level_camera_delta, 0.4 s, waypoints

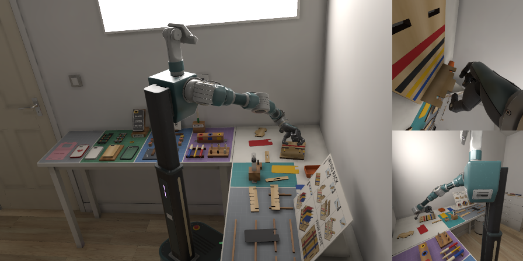R 432 1037 1699, -31 41 -86, 94 0 -34, 29, tips 16 16 107, 16 78 108, 7 43 74, -10 40 66, -21 38 58. Base. Camera 1115, -5 46 89, 99 11 0

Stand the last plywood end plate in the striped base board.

R501489504500500500501t500500500i500500500m500500500r500500500l500501501 B500500500
